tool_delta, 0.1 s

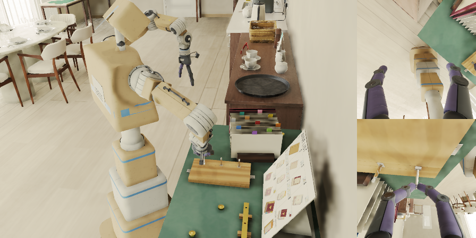R 71 939 1328, 11 79 60, -99 2 17, 2, tips 0 -10 146, 0 9 147. L 1 703 1732, 0 100 0, 46 0 -89, 126, tips 0 75 146, 0 -74 147. Base. Camera 1007, -3 48 88, 100 6 0

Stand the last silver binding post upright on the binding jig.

R501500497500491500498t500504499i500495498 L500500500 B500500500
